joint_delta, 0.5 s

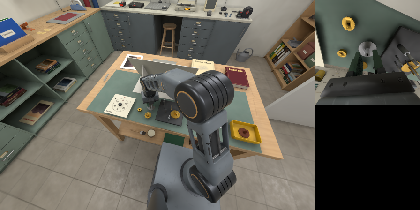R joints -45 27 102 0 51 17, 381 325 66, 0 0 -100, 47 -88 0, 28. Torso joints 474. Camera 9 184 630, 55 14 -83, 25 -97 0

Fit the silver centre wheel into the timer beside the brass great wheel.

R500521507500473500500
